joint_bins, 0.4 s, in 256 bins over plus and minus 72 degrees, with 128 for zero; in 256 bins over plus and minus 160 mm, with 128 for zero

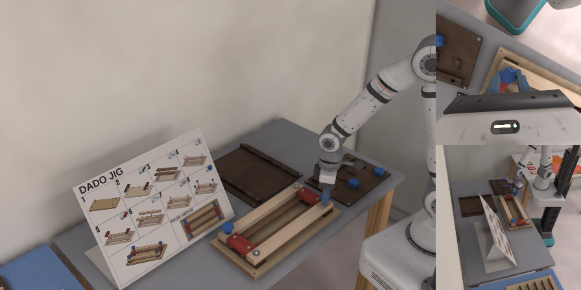R joints -30 10 138 0 32 -14, 350 169 931, 0 0 -100, -69 73 0, 33. Torso joints 492. Base. Camera -525 1032 1922, 73 -40 -55, -50 -87 -4

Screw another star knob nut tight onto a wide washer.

128 128 128 128 128 194 0 128 128 128 128
